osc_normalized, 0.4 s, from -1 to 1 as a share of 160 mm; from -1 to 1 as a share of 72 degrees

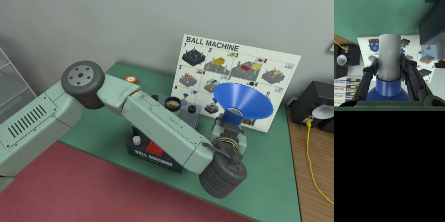R 441 -645 130, 78 -45 -43, 50 87 0, 47. Base. Camera 131 -409 556, 66 -7 -75, -8 -100 3

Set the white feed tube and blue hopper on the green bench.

[-0.068, -0.131, -0.383, 0.000, 0.000, 0.000, 0.37, 0.000, 0.000, 0.000]
